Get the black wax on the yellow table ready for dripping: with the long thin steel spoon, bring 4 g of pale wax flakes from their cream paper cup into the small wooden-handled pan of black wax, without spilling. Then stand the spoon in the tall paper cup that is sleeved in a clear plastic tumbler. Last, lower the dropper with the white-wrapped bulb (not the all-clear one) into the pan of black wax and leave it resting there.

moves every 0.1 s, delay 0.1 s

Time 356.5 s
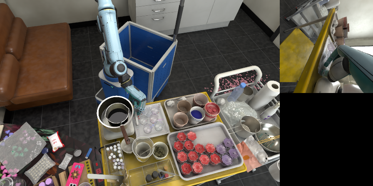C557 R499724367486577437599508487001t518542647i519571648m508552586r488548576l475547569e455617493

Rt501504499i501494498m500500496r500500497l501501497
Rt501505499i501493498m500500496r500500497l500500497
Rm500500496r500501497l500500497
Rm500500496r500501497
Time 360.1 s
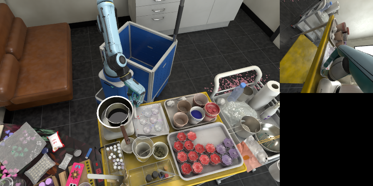C557 R497720377484583446599511488000t518543648i519569649m508553580r488549572l474548565e452616501

R500502500498500499500
R500505500496500499500
R500508501495500499500
R500509501494500499500
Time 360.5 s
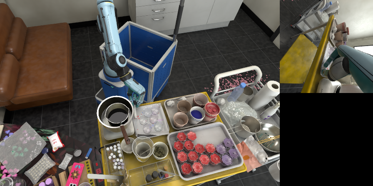C557 R497720377485582445599510488000t518543648i519569649m508553581r488549572l474548565e452616501

hold
hold
hold
hold
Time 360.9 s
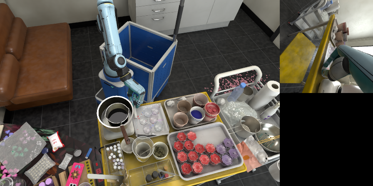C557 R497722377485579441599509488000t518543648i519569649m508553581r488549572l474548565e452616502

Rt501504499i500494498r500500499
Rt502505499m500500499l501500499
Rt501503499i501497499l500500499
Rt500501500i500501500m500500501r500500501l500500501
